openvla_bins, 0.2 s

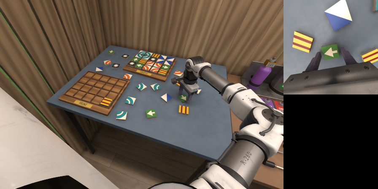R 245 13 799, 0 69 73, -38 -67 64, 64. Base. Head 34 46. Camera 604, 0 -70 -72

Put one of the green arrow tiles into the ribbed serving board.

129 129 128 128 128 128 149 128 128 128 128 128
